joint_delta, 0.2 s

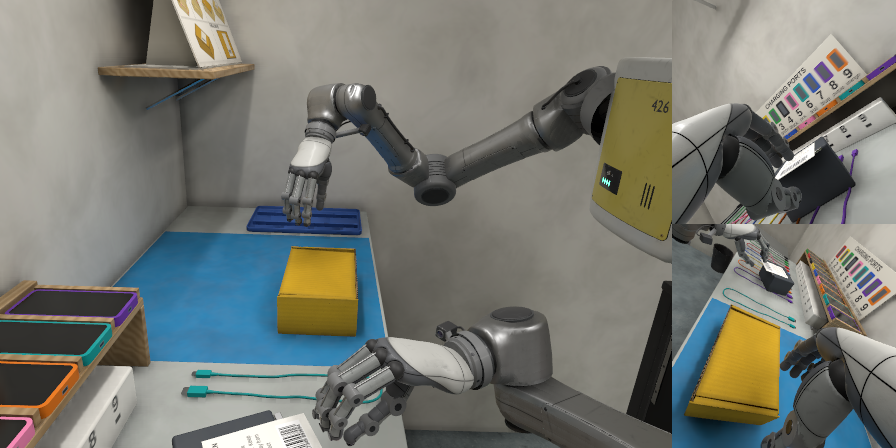R joints 41 34 -13 107 70 -96 -21, 640 -186 1003, 1 0 -100, 35 94 0, 80, tips 11 3 134, 25 99 135, 6 99 135, -12 100 131. L joints 26 59 -70 121 -40 -93 107, 579 326 933, 67 32 -67, -61 -28 -74, 32, tips 15 -26 134, 25 -75 135, 6 -75 135, -11 -76 132. Torso joints 743. Base. Camera 591 745 1316, 0 -94 -34, -100 -1 3

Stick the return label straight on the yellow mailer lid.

R500500500500500500499501t500500500i500500500m500500500r500500500 L501498500499501500499501t500500500i499500500 B500500500
